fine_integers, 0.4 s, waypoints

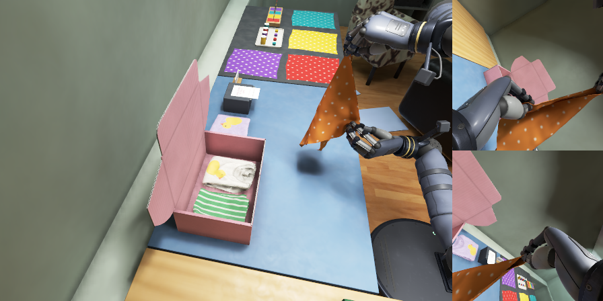R 639 -51 1242, 38 -54 -75, 84 -13 53, 0, tips 14 43 124, 22 49 125, 8 51 127, -13 47 121, -28 50 110. L 575 0 1050, 85 -48 22, -49 -87 0, 0, tips 13 -44 123, 22 -51 126, 5 -52 127, -12 -47 121, -28 -49 110. Base. Camera 812 648 1588, 14 -66 -73, -98 -19 -1
63874,-5096,124214,19466,14329,-139,0,1429,4264,12437,2188,4913,12531,844,5140,12702,-1263,4709,12140,-2794,4952,10963,57501,30,104989,16934,-4406,21079,0,1270,-4401,12349,2169,-5070,12578,497,-5199,12721,-1247,-4712,12117,-2796,-4879,10960,0,0,0

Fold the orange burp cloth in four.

63121,-5644,124264,19550,15186,247,0,2033,8043,10147,1819,2661,11364,478,3810,11937,-1258,4736,12112,-2788,4950,10964,56931,1540,105750,15530,-5894,19573,4,2001,-8000,10234,1861,-2687,11379,498,-3709,11898,-1244,-4797,12112,-2783,-4963,10956,-18,-2,0
